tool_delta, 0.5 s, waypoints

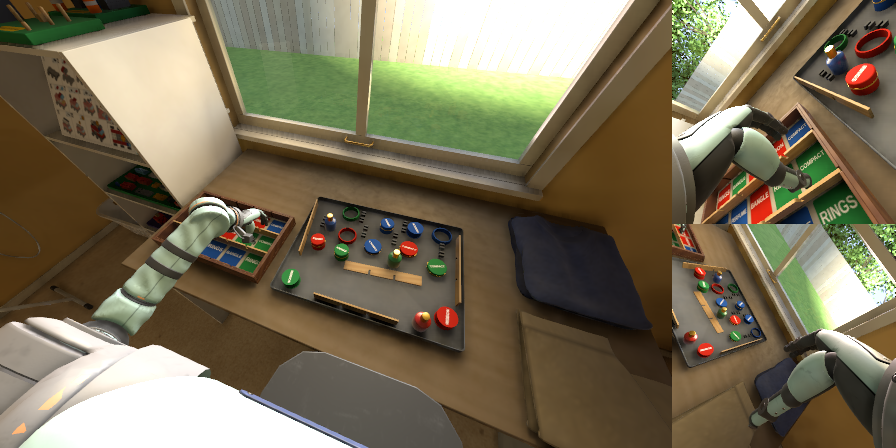R 432 222 60, 0 100 -1, -7 1 100, 81, tips 13 -10 103, 18 89 104, 3 90 105. L -248 550 425, 1 100 2, -29 2 -96, 59, tips 12 -3 105, 17 -75 106, 4 -75 105. Camera 664, -2 77 63, 100 2 0

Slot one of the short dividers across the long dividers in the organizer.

R499500500500500500500 L692487500498499496501t500500500i500500500m500500500
